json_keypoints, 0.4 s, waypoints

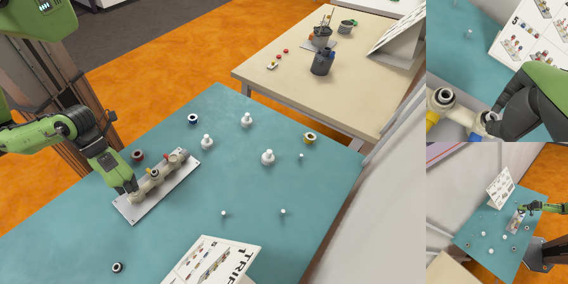R 409 -276 82, -1 0 -100, 89 -45 -1, 4, tips 15 32 124, 16 58 125, 7 44 65, -10 42 58. Base. Camera 741 -488 641, -22 59 -77, 95 31 -4
{"arm": {"points": [409.4, -276.3, 201.9, 398.2, -270.7, 81.9, 419.3, -281.4, 81.8], "thumb": [15.5, 32.2, 123.9], "index": [16.0, 57.7, 125.2], "middle": [6.5, 44.2, 65.3], "ring": [-10.1, 41.7, 57.8]}, "base": [0.0, 0.0, 0.000]}

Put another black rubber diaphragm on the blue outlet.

{"arm": {"points": [410.5, -276.2, 199.5, 401.2, -272.8, 79.5, 419.2, -281.5, 79.6], "thumb": [15.9, 37.7, 122.3], "index": [16.8, 52.5, 123.2], "middle": [6.5, 44.1, 65.1], "ring": [-10.0, 41.4, 58.3]}, "base": [0.0, 0.0, 0.001]}
